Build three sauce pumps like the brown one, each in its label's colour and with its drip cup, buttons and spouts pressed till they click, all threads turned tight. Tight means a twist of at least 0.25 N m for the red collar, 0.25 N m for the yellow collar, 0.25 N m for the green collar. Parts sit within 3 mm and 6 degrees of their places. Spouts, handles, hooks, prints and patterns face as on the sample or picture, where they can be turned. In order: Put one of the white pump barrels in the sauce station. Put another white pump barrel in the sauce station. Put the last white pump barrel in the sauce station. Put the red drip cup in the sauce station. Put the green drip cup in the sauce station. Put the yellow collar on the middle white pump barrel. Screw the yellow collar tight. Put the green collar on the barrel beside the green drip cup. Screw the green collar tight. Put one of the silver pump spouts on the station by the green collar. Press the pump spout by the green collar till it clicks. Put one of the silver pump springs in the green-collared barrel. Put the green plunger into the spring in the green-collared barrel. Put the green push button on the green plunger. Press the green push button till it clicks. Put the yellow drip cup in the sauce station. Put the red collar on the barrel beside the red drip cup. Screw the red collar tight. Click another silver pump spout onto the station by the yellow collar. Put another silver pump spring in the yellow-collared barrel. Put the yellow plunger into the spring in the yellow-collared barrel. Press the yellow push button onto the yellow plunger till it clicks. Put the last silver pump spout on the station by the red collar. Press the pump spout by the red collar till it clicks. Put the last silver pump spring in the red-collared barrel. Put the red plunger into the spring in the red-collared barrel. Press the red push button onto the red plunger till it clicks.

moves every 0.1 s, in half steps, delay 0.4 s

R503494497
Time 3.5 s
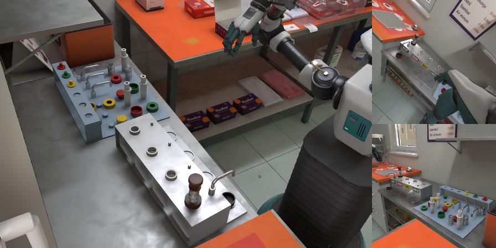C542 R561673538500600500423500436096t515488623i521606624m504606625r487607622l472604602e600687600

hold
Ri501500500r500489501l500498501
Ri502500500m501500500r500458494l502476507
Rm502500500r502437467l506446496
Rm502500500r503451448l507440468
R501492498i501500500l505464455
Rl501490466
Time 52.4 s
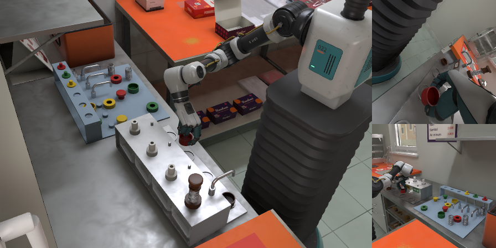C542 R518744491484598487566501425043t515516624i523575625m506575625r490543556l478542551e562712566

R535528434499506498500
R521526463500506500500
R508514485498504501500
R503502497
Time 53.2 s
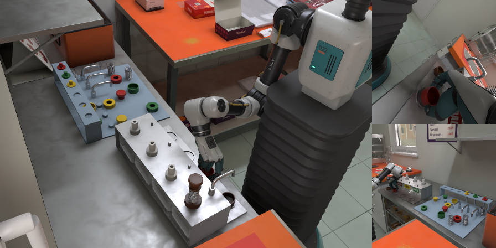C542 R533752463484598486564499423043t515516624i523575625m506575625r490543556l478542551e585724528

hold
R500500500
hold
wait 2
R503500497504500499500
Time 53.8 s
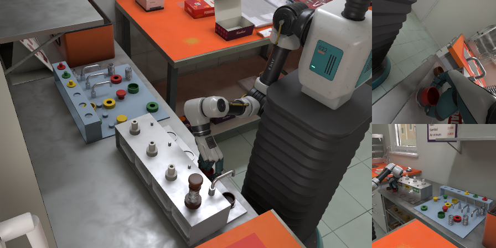C542 R533752463484598486564499423043t515516624i523575625m506575625r490543556l478542551e585724528

R505504496506500498500
R504510499t500514498
R502512499
R502512499
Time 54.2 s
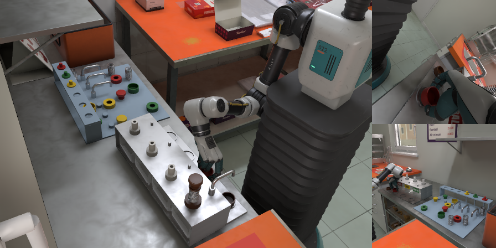C542 R533752463485598487564500423043t515516624i523575625m506575625r490543556l478542551e585724528

R502508499
R502504499
hold
hold
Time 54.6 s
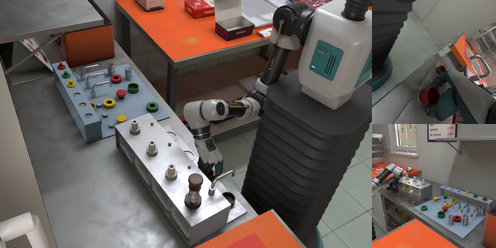C542 R533755463485598488564501423043t514516624i523575625m506575625r490543556l478542551e585724527

hold
R502498499t500507499i500497499m500497499
R502500499t501500500i500499500m500499500
Rt500498500i500502500m500502500
Rt500496500i500504500m500504500
Rt500493500i500510500m500510500r500499502l500499501
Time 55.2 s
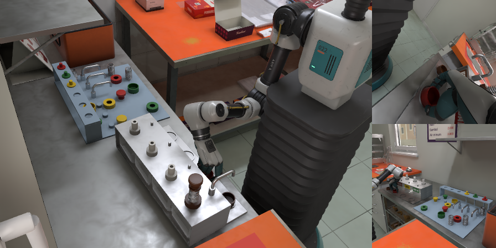C542 R533756463485598488564501423043t514516624i523575625m506575625r490543556l478542551e586724527

Rt500494500i500508500m500508500r500497503l501497503
Rt500497500r500498506l501498505
R501492498r500499504l500499503
R501474498l500500502
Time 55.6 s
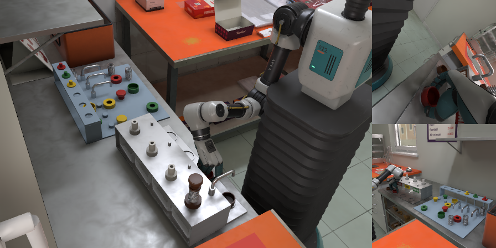C542 R533756463485598488564501423050t515513624i524578625m506579625r490543556l478542551e586724527

R499454504500498500500i500501500r500500502l500500502
R490446522500492500500
R476450546501488502500r500500502
R460456572501488502500r500500502l501500502
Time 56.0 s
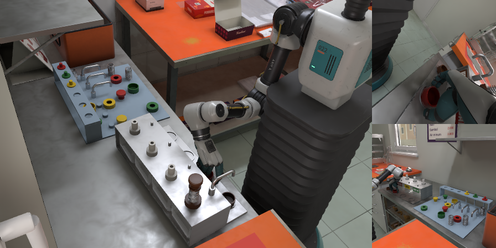C542 R533755463485598489564501423061t514508624i524585625m506585625r490540561l478539555e585724527

R451460591500492500500r500500502
R446466596r500500502l500500502
R448470594499500498500l500500501
R446472595
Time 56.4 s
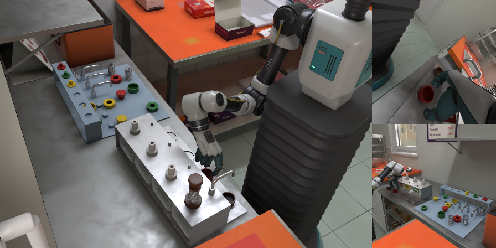C542 R529745470485598488568501427062t514508624i524585625m506585625r490540564l478539557e574723538

R444476595498502499500
R440480596498502499500
R434486598499504498500
R431496595499506498500
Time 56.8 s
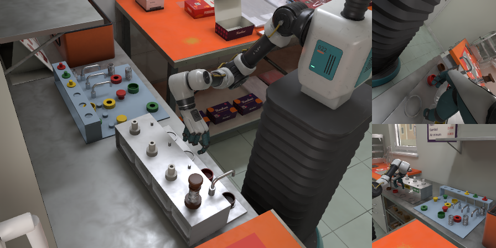C542 R518739489486598487570501428062t514508624i524586625m506585625r490540566l479539559e556707570

R428506591499510498500
R428514589498516499500
R428518589496522499500
R431518593494524500500
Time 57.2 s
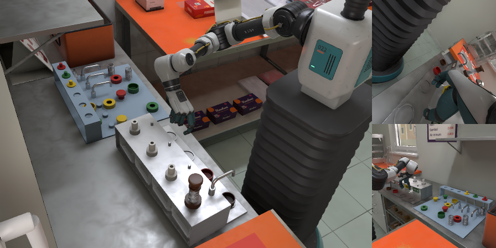C542 R505736509487598487568499427062t514508624i524586625m506585625r490540566l479539559e545680590

R433518594492526500500
R438516595492528500500
R440514596494528502500
R443512599495528504500
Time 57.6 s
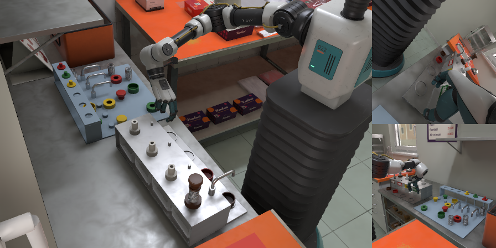C542 R489740527486598485559496419062t514508624i524586625m506585625r490540566l479539559e542669593

R448512600497528505500
R450510602500526508500
R454508602503524512500
R463506604506522515500
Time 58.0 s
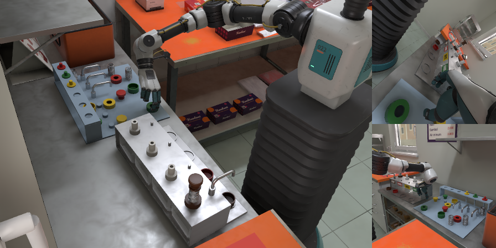C542 R475743547483597483542492410062t514508624i524586625m506585625r490540566l479539559e542668593

R471504604511524518500
R481508593512528520500
R490514574509530518500
R498516544503526512500
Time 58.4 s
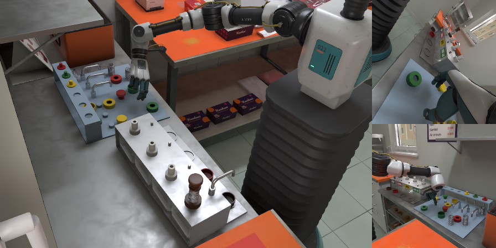C542 R464746568474596486526493404062t514508624i524586625m506585625r490540566l479539559e540670591

R502510520500520506500
R503504503497512503500
hold
hold
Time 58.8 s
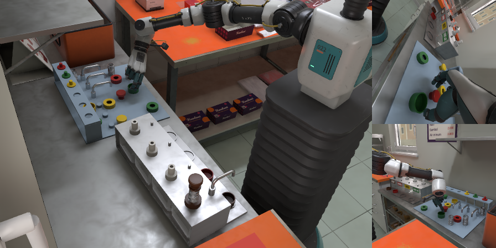C542 R459749586461592498507501400062t514508624i524586625m506585625r490540566l479539559e542667594

hold
hold
hold
R507494494
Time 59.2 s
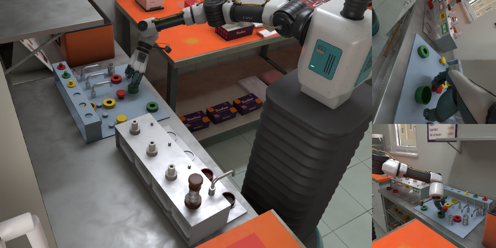C542 R459751588459591500500499400062t514508624i524586625m506585625r490540566l479539559e543667595

R509492493
hold
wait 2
R504508499
R502522499t501506500i500494500m500494500
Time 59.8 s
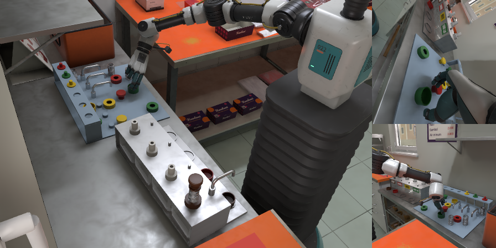C542 R459750588459591499500499400062t514508624i524586625m506585625r490540566l479539559e543665595

R503528497t501503500i500498500m500499500
R503522497t501507500i500497500m500497500r500500499l500500499
R505512496t500504500i500495500m500495500r499500500l501500500
Rt500504500
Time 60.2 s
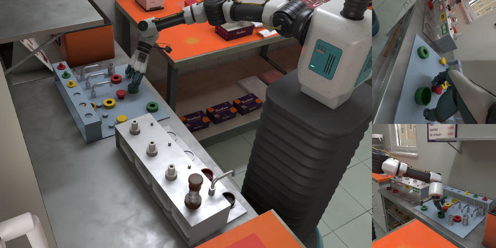C542 R459752588459591499500499400061t514508624i524585625m506585625r490540566l479539559e543669594

Rt500504500i500495500m500495500r500500501l500500501
Rt500502500i500499500m500499500
Rt500507499i500497500m500497499r500500498l500500499
Rt500512498i499495499m500495498r500500497l501500497
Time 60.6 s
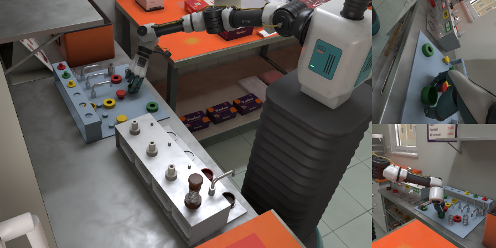C542 R459757588460591499500499400049t515515624i524579625m506579625r490540566l479539559e542673591

Rt501512498i499494499r500500497
Rt501513498i499492499m500493499r500500497l501501497
Rr500500497
R505488496r500500497l500500498
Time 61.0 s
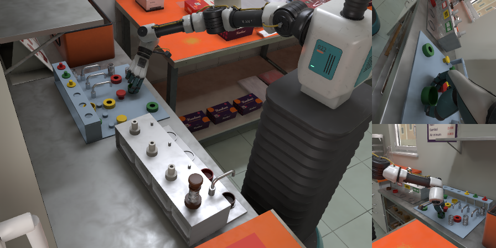C542 R459757588460591499500499400045t515517624i524577625m506577625r490540565l479539559e542673591

R506476492502498499500i500493499r500500497l500500498
R510470478499490496500
R519470457498480492500r500501497l500501498
R525474435495474489500
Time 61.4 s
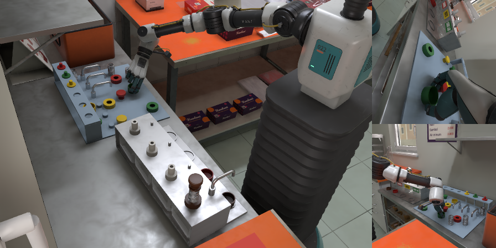C542 R459757588459591499500499400043t515518624i523577625m506576625r490540561l479540555e542673591

R530472423493470490500
R532472414493466490500r500501499l500501498
R532472410493466490500
R535474405493466491500
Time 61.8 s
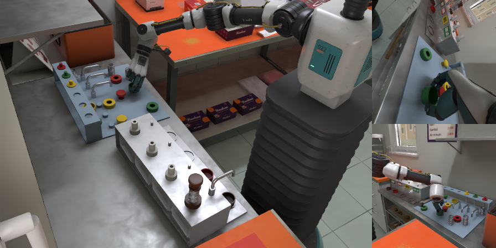C542 R461752582463593495509498400043t515518624i524576625m506576625r490541558l478540553e542669593

R538474402494464493500r499501499
R545478402497462497500
R550486407498464501500
R559492408499464504500
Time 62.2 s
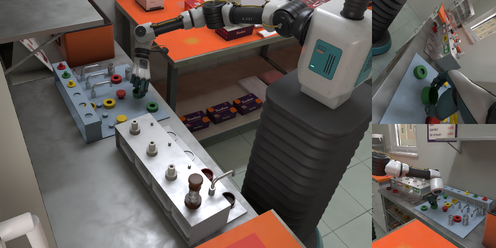C542 R467748565473595483531492405043t515518624i524576625m506576625r490542557l478542551e542669593

R564498411498464507500
R567502414498464509500
R567506414499466511500
R565510413499466511500
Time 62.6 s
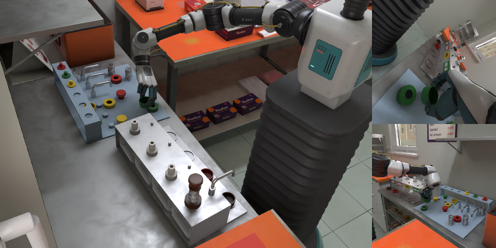C542 R477745545480595475555490417043t515518624i524576625m506576625r490542556l478542551e542670593

R561514416499468511500
R552518429499472511500
R538522450498478509500
R521520471500486506500
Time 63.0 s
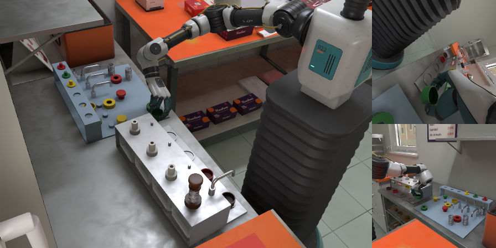C542 R490746527480593470574494433043t515518624i524576625m506576625r490542556l478542551e545676592

R509510487
R503500497500498500500
hold
hold
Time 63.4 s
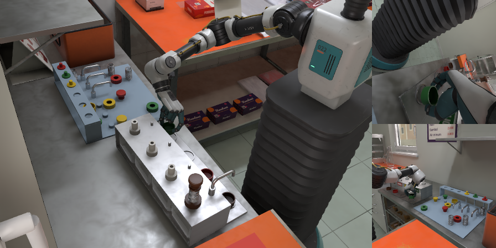C542 R500750515480591465585499448043t515518624i524576625m506576625r489542556l478542551e549689587

hold
hold
R500498500
R499500502
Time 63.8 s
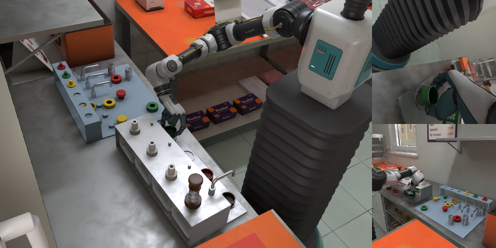C542 R500751514480591465586499450043t515518624i524576625m506576625r490542556l478542551e549689586

hold
hold
R501498498
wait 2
R499500498502500499500
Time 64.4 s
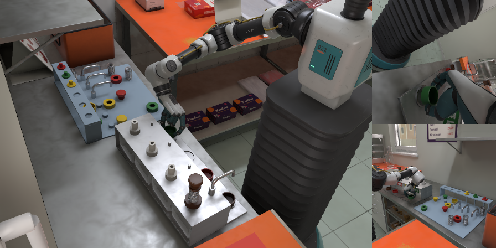C542 R500752514480591465586499450043t515518624i524576625m506576625r489542556l478542551e549689586

R499504498
R501508498502500499500
R502512499502500499500
R502512499
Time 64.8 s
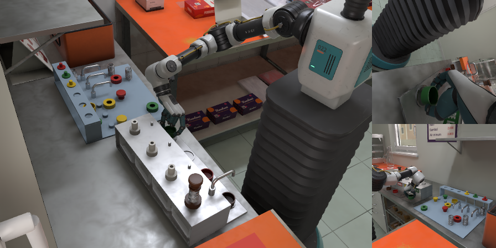C542 R500752514480592465586499450043t515518624i524576625m506576625r489542556l478542551e549690585

R501510498
hold
R502500499
hold
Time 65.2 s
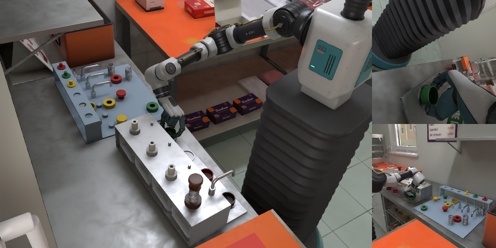C542 R500755514481592466586499449043t515518624i524576625m506576625r489542556l478542551e550693583

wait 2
Rt501508499i499495499m500496499
R500500500t500502500i500499500m500499500
Rt500499500i500502500m500502500
R501498498t500497500i500504500m500504500
Rt500494500i500506500m500507500r500500501l500500501
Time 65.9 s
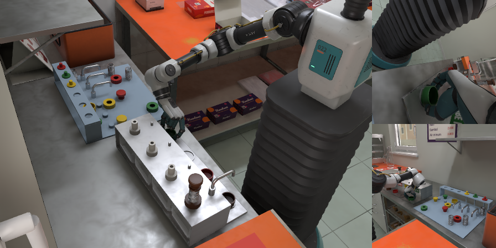C542 R500756514481592466586499449043t515518624i524576625m506576625r489542556l478542551e551693583

Rt500492500i500506500m500507500r500500503l500499504
Rt500495500r500499503l501497504
Rr500498507l501499504
R502482499l500500503
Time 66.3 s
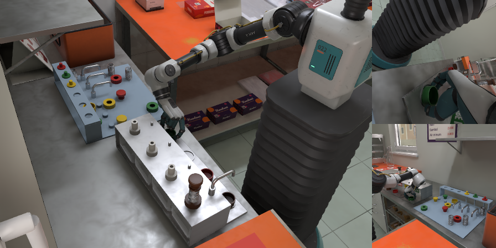C542 R500756514481592466586499449049t515515624i524580625m506579625r490542556l478542551e551694583

R500458500r500500504l500500503
R493434504501508496500t500499500i500501500m500501500r500500502
R482420511501522489500r500500502l501500502
R470420517504532484500
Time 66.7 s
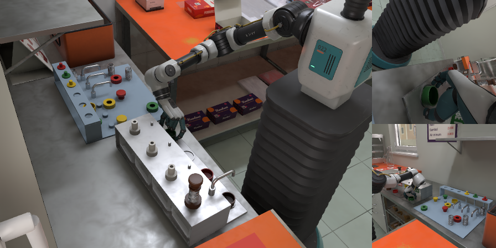C542 R500756514481592466586499449061t515509624i524585625m506585625r490540562l478540556e550693583

R460428520504536484500l501500501
R455444519504536484500
R454454520504536484500
R455466517502536485500
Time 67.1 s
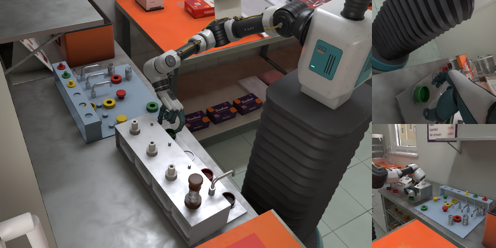C542 R497743516482593469581496441062t515508624i524585625m506586625r490540566l478540558e545678590

R455472517501538487500
R456480515501538487500
R456486515499538490500
R458490512499538490500
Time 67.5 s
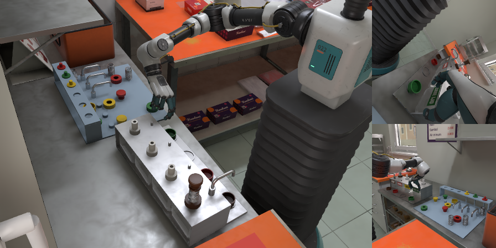C542 R488732520486596476563490423062t515508624i524585625m506586625r490540566l479539559e541669592

R458492512499538490500
R460494512499540490500
R462498513500540492500
R462498513500538492500
